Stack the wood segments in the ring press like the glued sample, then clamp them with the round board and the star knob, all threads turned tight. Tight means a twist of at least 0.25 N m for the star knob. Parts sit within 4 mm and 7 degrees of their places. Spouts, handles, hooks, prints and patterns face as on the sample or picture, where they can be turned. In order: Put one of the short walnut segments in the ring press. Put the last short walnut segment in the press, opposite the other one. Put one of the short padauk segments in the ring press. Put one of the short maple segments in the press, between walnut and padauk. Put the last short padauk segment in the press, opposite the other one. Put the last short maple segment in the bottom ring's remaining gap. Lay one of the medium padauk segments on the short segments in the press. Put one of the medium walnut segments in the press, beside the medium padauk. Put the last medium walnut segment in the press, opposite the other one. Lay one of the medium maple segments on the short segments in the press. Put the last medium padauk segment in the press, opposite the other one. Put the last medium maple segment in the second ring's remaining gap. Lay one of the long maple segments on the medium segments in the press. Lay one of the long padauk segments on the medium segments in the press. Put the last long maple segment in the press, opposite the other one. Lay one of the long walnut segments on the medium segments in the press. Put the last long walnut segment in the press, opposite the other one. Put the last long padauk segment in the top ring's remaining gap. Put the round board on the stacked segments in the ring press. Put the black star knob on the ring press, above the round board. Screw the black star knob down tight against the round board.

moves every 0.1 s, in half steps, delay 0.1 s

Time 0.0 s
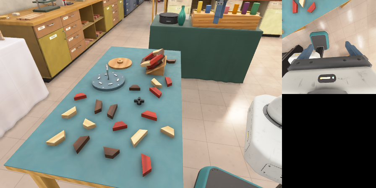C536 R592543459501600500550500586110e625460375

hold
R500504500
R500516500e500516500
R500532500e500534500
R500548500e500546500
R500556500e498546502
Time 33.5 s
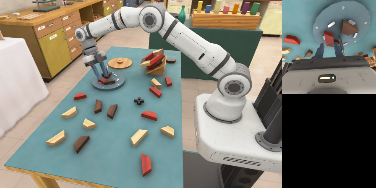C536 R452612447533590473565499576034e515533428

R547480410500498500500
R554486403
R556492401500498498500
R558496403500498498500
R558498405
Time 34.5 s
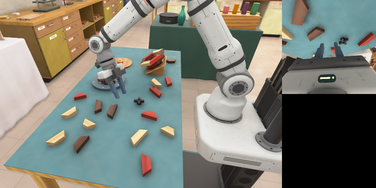C536 R483608400534590474563499578034e537502404

R580504421500498500500
R584504425
R586504429
R587504433
R589506433500498500500
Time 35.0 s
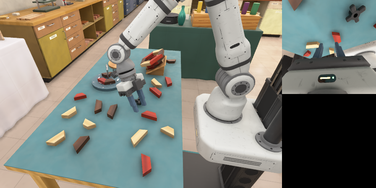C536 R505610380534591474562499578044e551493395

R591508434
R585508441
R574508452498498498500
R557508463
R536506475
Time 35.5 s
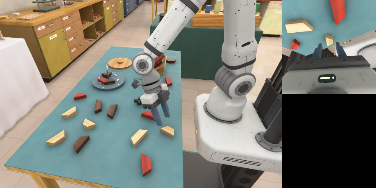C536 R526612365534591475560499580046e565487390

R519504486
R508502495
hold
hold
R500512500
R500526500
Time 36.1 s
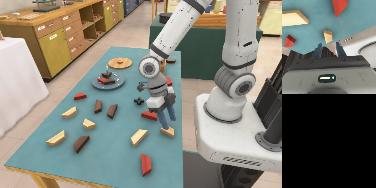C536 R530613363535590475560499580046e567487389

R500536500
R500536500
R500528500
R500518500
R502508500
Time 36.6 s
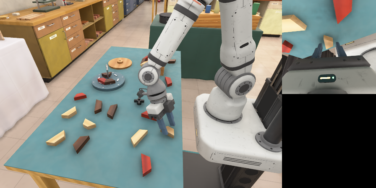C536 R530620363535590475560499580046e560489387

hold
R500500500
R500500500500500500460
R500500500500500500460
R500500500500500500460
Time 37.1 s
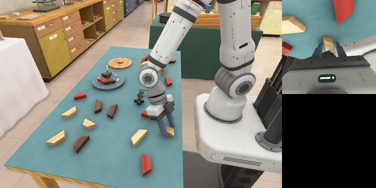C536 R530621363535590475560499580045e559490387

R500500500500500500460
hold
hold
hold
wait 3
R500486500
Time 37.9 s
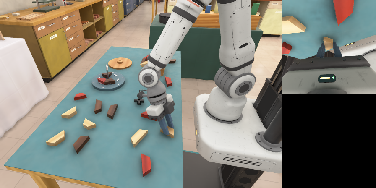C536 R530621363535590475560499580027e559490387

R496472502
R483462507500504500500
R463460515500508500500
R436458525500514500500
R417458535500520500500
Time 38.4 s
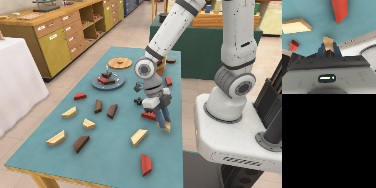C536 R525614365534590473563499577027e563488389

R405460540500524500500
R401464544500524500500
R401466546500524500500
R404470550500526500500
R406472554502526502500
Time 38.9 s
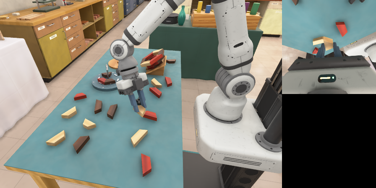C536 R500604376527590467578499562027e556490394

R408472558502526502500
R411472563500528500500
R415474569500528500500
R420478577500528500500
R426478582500528502500
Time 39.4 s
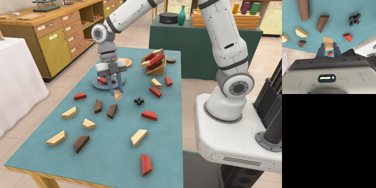C536 R476597392519590462591499541027e546496401

R433480588500528502500
R439482591500528500500
R446484595500528500500
R450488600500526500500
R456490604500526500500
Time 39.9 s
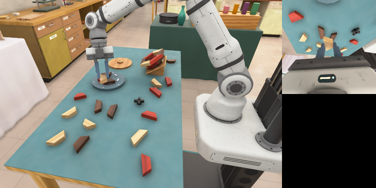C536 R460592415508590458599499517027e537502412

R460494606502526502500
R467498607502526502500
R471502607500526500500
R472512605500526500500
R474524600500524500500
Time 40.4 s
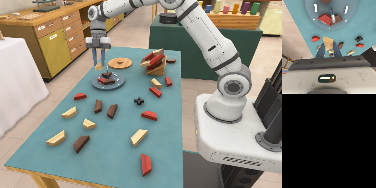C536 R450592443498590457600499493027e531511425

R482538578500518500500
R488552553500512500500
R494562525502506502500
R499566508
R502552500
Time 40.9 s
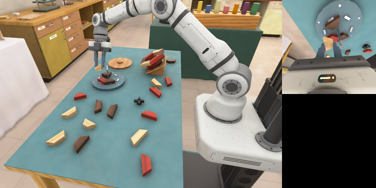C536 R447604458493590458598499481027e526522436

R502536500
R500516500
hold
hold
hold
hold
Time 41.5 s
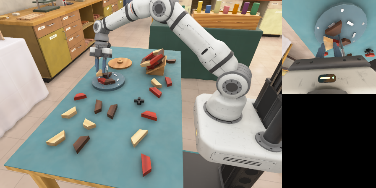C536 R447611458493591458598499482027e525524437

R502510500
R504520500
R506524500
R506520500
R504518498
R500516500
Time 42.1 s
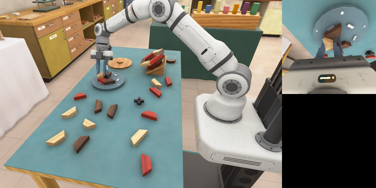C536 R448615458493591458598499482027e525525437

R498514500
R500512500
hold
hold
hold
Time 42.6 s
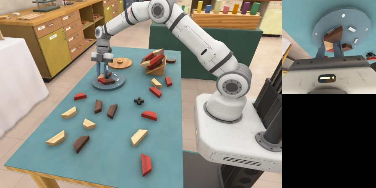C536 R448618458493591458598499482027e524526437

R500502500500500498510
R500502500500500500507
R500502500500500500500
hold
R500492500
R500480500
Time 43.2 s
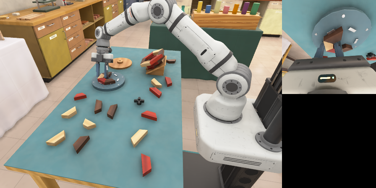C536 R448618458493591458598499482034e524527438

R497466492500504500500
R491454483500512500500
R479454460500528500500
R462460433500548500500
R453472414500562500500
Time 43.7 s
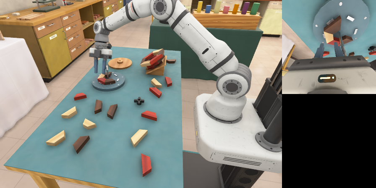C536 R445610454489591459596499472034e526521434

R446484406500570500500
R446496406500570500512
R448506406500570500500
R455516417500562500500
R462526433500552500500
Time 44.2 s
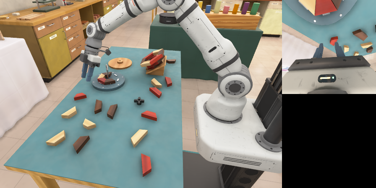C536 R432607431469591473564499423043e529511418

R474530454500536500500
R486526475500520500500
R497518490500508500500
R500508498
hold
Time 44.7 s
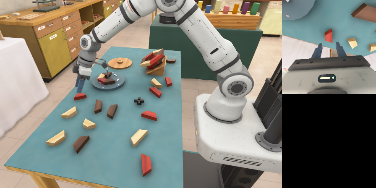C536 R426613420462591483539500408046e526511410

hold
hold
R500512500
R500526502
R500538502
R500536500
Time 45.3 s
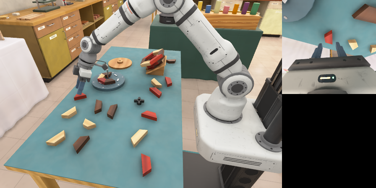C536 R426616420462591483539499408046e525512411

R502528500
R500518500
R500508500
hold
hold
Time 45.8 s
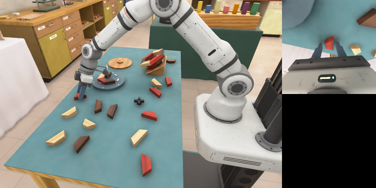C536 R426622420462591483540500408046e523515411

R502498500500502500460
R500500500500500500460
R500500500500500500460
R500500500500500500460
R502498500500500500466
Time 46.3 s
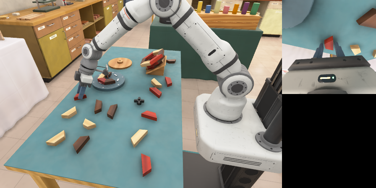C536 R426622420462591483539500408034e523515411

hold
R500500500
hold
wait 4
R500486500
R502472502500498500500
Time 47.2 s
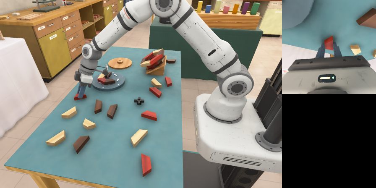C536 R426622420462591483539500408027e523515411

R509460511500484502500
R520454522500468502500
R531446536500450500500
R540438543500438498500
R544438549500430498500
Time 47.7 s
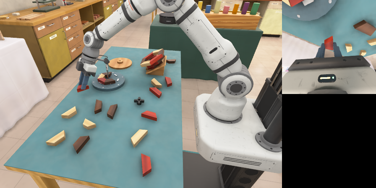C536 R431611425468591474562500422027e527512414

R546442552500428500500
R548446552500426500500
R548448552500426500500
R548454552500426498500
R549458554500428498500
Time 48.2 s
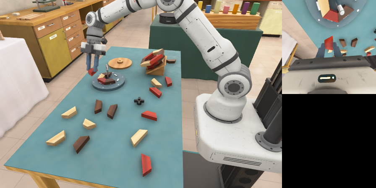C536 R443596439490591460597500475027e529513424

R549464556500428498500
R549466556500426500500
R547476556500426500500
R547486556500428500500
R545504555500432498500
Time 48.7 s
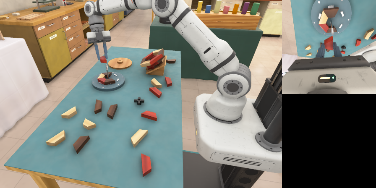C536 R455587453517591461592500540027e526519431

R540524551500438498500
R531556540500450500500
R522580528500466500500
R511586513502482500500
R502576504
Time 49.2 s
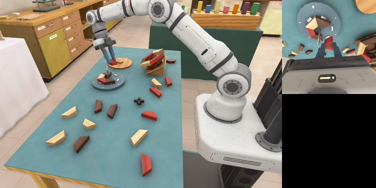C536 R464600464533590472566500575027e523525435

R500556500
R500534500
R500516500
hold
hold
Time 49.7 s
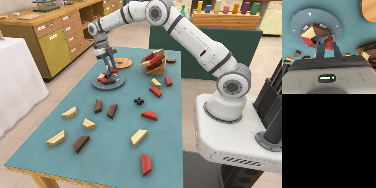C536 R464610464533591473565499576027e521528436

hold
R500510500
R500520498
R498524496
R496518494
R498516496
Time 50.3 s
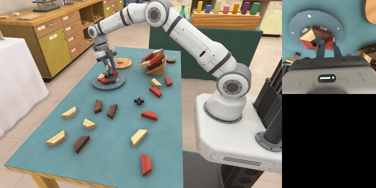C536 R463614464533590473565499576027e520529436

R500516500
R502514502
R502512502
hold
hold
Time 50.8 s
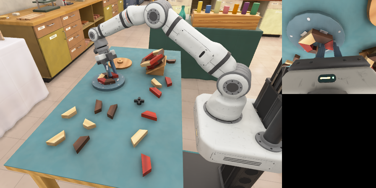C536 R463618463533591473565499576027e520531436

hold
R500500500500500500510
R500500500500500500507
hold
hold
R500492500
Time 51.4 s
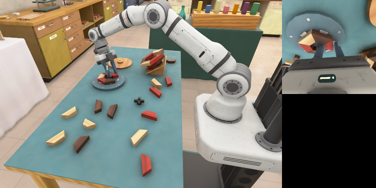C536 R463618463533591473565499576034e520531436

R500480500
R500456500
R500428500
R500406498
R499398492
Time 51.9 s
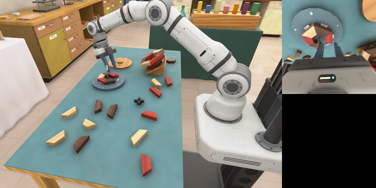C536 R463607464533591473565499576034e521528435

R496406476
R494422454498498500500
R490444429498496500500
R486468407500496500500
R481488395500496500500
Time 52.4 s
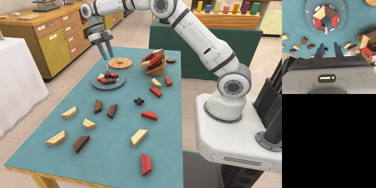C536 R461587450533591473564499577034e525518426

R481504393500494498500
R483514393
R483522393500496500500
R485526395498496500512
R484532397498494500500
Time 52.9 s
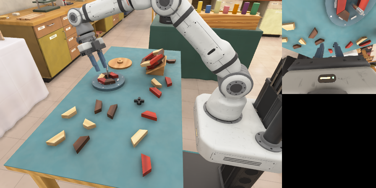C536 R457590424534591475561499580034e524515415

R482536397
R484538397500496500500
R484538401500496500500
R484542401500496500500
R484544401498496502500
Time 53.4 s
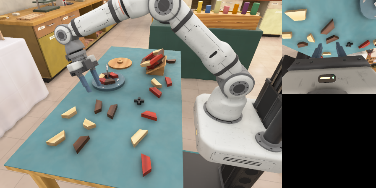C536 R453599398536590477557499582046e520516403

R486544403498496502500
R487544411500496500500
R488540423500496500500
R489532443
R495520464
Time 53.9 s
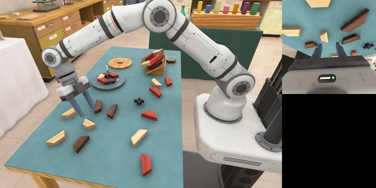C536 R450611375537590478554499584046e515522392

R499512482
R499506492
hold
hold
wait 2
R500512500
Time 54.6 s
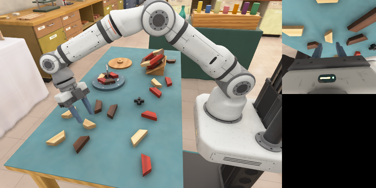C536 R449613372536590478554499584046e514524389

R500526500
R500536500
R500536500
R502528500
R502518500
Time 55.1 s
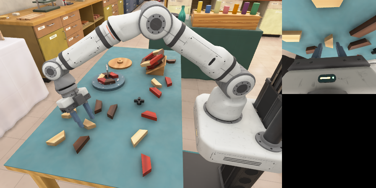C536 R449620372536590478554499584046e512526389

R500508500
hold
hold
R500498500500500500460
R500498500500500500460
R500500500500500500460
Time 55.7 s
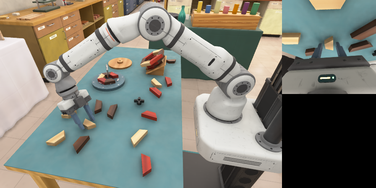C536 R449622372536590478554499584046e511527389

R502500500500500500460
R502500500500500500466
hold
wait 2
R500486500
R500472504
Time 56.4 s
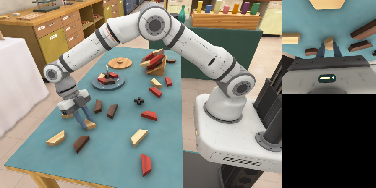C536 R449622372536590478554499584027e511527389

R509462517500506500500
R523462534500514500500
R539466555500526500500
R548472574500534500500
R551478584500538500500
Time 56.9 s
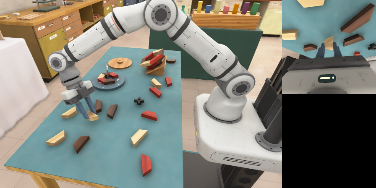C536 R453614378534591474562499578027e517519393

R549484586500540498500
R543488589500540498500
R538490591500538500500
R532492592502538500500
R528494592502538500500
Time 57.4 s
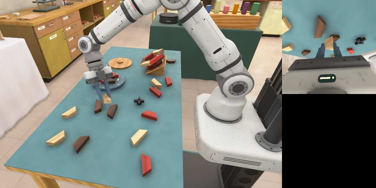C536 R465610401523590464585500552027e529508407

R520496595500538500500
R512498597500540500500
R506498600500540500500
R500500600502538500500
R496500603502538500500
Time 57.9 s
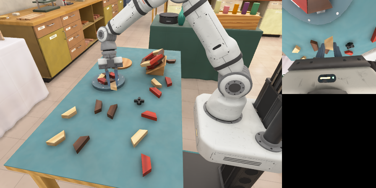C536 R469609428507590458599499515027e537506421

R492502601500538500500
R491502591500534500500
R492504577500528500500
R492504555502520500500
R495506535502514500500
